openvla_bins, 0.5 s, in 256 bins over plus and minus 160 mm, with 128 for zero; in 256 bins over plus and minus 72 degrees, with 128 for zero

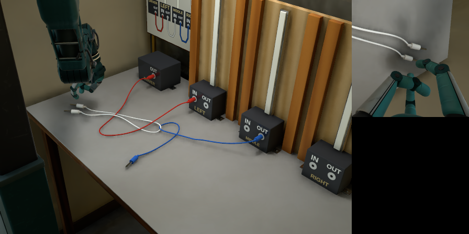R -348 -84 1479, -41 69 59, -88 -48 -5, 34, tips 0 30 107, 20 11 153, -20 12 152. Base. Camera 1638, 1 -83 -56

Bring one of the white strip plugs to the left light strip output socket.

129 154 145 128 127 129 59 128 128 128 128 128 128 128 128 128 128 128 128
